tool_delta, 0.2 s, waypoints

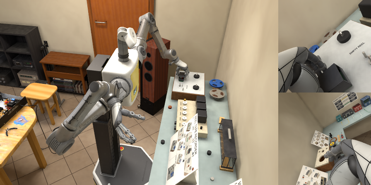R -11 754 729, 88 39 -28, -36 16 -92, 104, tips 9 -10 133, 25 112 135, 7 113 135, -11 113 131. L 366 1162 1761, 4 99 10, -98 1 21, 42, tips 14 -21 134, 26 -79 135, 7 -79 135, -11 -47 60. Base. Camera 1305, -1 61 79, 100 1 0

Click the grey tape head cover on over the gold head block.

R500500500 L500500504498500499485t500479496i499511498m500510497r500501500 B500500500
